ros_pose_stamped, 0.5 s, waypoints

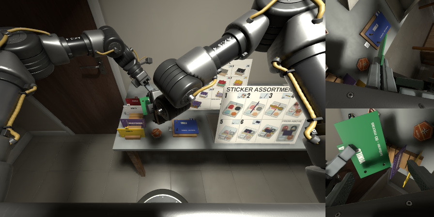R 468 46 216, 56 35 -75, -72 -25 -65, 99. L 554 40 212, -31 -58 -75, -75 -34 57, 2. Base. Head 0 50. Camera 126 0 618, 64 0 -77, 0 -100 0
right_pose: {position: {x: 0.4677, y: 0.0455, z: 0.2156}, orientation: {x: -0.778, y: 0.520, z: -0.147, w: 0.320}}
right_gripper: {position: 0.0994}
left_pose: {position: {x: 0.5537, y: 0.0404, z: 0.2116}, orientation: {x: 0.817, y: -0.456, z: 0.009, w: 0.353}}
left_gripper: {position: 0.0024}
base: {forward: 0.0000, left: 0.0000, turn_left: 0.000}
head: {pan: 0.002, tilt: 0.872}

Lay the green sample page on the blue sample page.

right_pose: {position: {x: 0.4796, y: 0.0570, z: 0.2110}, orientation: {x: -0.776, y: 0.488, z: -0.176, w: 0.357}}
left_pose: {position: {x: 0.5538, y: 0.0228, z: 0.2131}, orientation: {x: 0.829, y: -0.397, z: -0.039, w: 0.392}}
left_gripper: {position: 0.0000}
